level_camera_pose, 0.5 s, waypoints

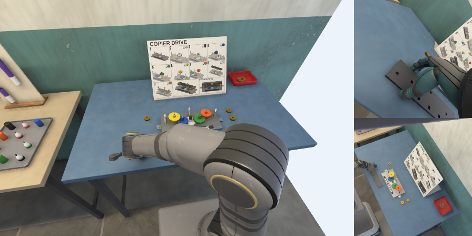R -148 561 350, 0 100 0, -15 0 99, 58, tips 12 3 104, 20 74 105, 5 74 105. Base. Head -9 47. Camera 573, 0 73 69, 100 0 0
R463640337500600500485500599058t500500500i500500500m500500500 B500500500 E500500

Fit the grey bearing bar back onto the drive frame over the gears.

R477637339500600500484500599070t500495500i500506500m500507500
